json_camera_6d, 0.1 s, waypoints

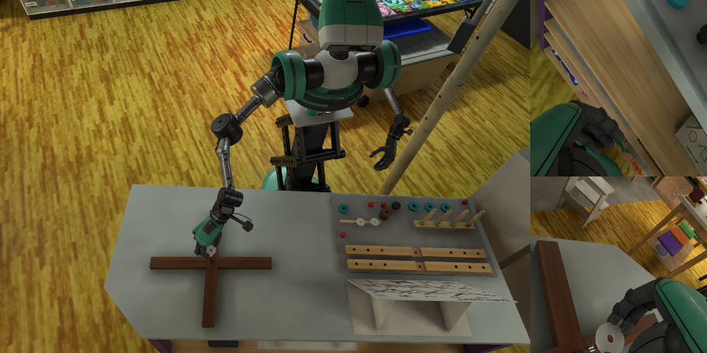R -186 244 1166, -9 58 81, -70 54 -47, 25, tips 16 27 124, 24 68 126, 6 65 124, -10 43 56, -22 42 51. L 515 -68 1610, -86 51 5, -49 -80 -34, 56, tips 15 -11 124, 21 -82 125, 4 -83 125, -12 -82 121, -28 -85 109. Base. Camera 2077, 8 -59 -80
{"right": {"position": [-0.186, 0.244, 1.166], "rotation": [0.713, 0.602, -0.359, -0.696, 0.545, -0.468], "gripper": 0.025, "thumb": [0.016, 0.027, 0.124], "index": [0.024, 0.068, 0.126], "middle": [0.006, 0.065, 0.124], "ring": [-0.010, 0.043, 0.056], "little": [-0.022, 0.042, 0.051]}, "left": {"position": [0.515, -0.068, 1.610], "rotation": [0.131, 0.320, -0.938, -0.494, -0.800, -0.342], "gripper": 0.056, "thumb": [0.015, -0.011, 0.124], "index": [0.021, -0.082, 0.125], "middle": [0.004, -0.083, 0.125], "ring": [-0.012, -0.082, 0.121], "little": [-0.028, -0.085, 0.109]}, "base": [0.000, 0.000, 0.000]}

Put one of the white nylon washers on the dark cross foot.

{"right": {"position": [-0.187, 0.247, 1.170], "rotation": [0.720, 0.596, -0.354, -0.689, 0.554, -0.468], "gripper": 0.011, "thumb": [0.017, 0.039, 0.121], "index": [0.023, 0.062, 0.124], "middle": [0.006, 0.061, 0.123], "ring": [-0.011, 0.043, 0.055], "little": [-0.021, 0.041, 0.051]}, "left": {"position": [0.515, -0.067, 1.611], "rotation": [0.130, 0.320, -0.939, -0.495, -0.799, -0.341], "gripper": 0.057, "thumb": [0.015, -0.011, 0.124], "index": [0.021, -0.083, 0.125], "middle": [0.004, -0.082, 0.125], "ring": [-0.012, -0.082, 0.121], "little": [-0.028, -0.085, 0.109]}, "base": [0.000, 0.000, 0.000]}
